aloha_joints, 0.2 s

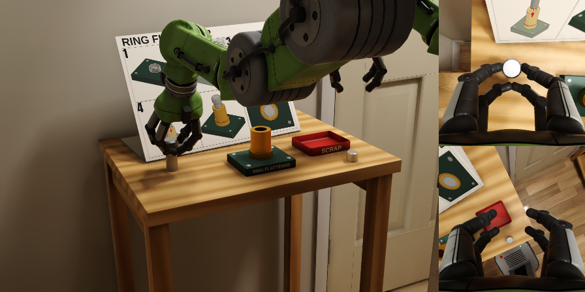R joints -2 -31 73 72 27 -115 156, 514 -233 158, 34 -18 -92, -47 -88 0, 49, tips 18 -33 147, 18 32 147, -18 32 147, -18 -32 147. L joints -2 -21 70 46 157 82 -114, 583 180 61, 42 -2 -91, -4 -100 0, 27, tips 18 21 146, 18 -22 146, -18 -5 141, -18 5 141. Torso joints 737. Base. Camera -423 559 448, 85 -41 -34, -44 -90 -3
[-0.034, -0.373, 1.225, 0.795, 2.732, 1.431, -1.985, 0.22, 0.018, 0.021, 0.146, 0.018, -0.022, 0.146, -0.018, -0.005, 0.141, -0.018, 0.005, 0.141, -0.033, -0.542, 1.281, 1.253, 0.470, -2.010, 2.716, 0.39, 0.018, -0.033, 0.147, 0.018, 0.032, 0.147, -0.018, 0.032, 0.147, -0.018, -0.032, 0.147, 0.737, 0.000, 0.000, 0.000]

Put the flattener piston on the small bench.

[-0.032, -0.373, 1.226, 0.794, 2.734, 1.433, -1.988, 0.22, 0.018, 0.022, 0.146, 0.018, -0.023, 0.146, -0.018, -0.006, 0.141, -0.018, 0.006, 0.141, -0.107, -0.488, 1.302, 1.153, 0.514, -2.071, 2.780, 0.39, 0.018, -0.033, 0.147, 0.018, 0.032, 0.147, -0.018, 0.032, 0.147, -0.018, -0.032, 0.147, 0.737, 0.000, 0.000, 0.000]
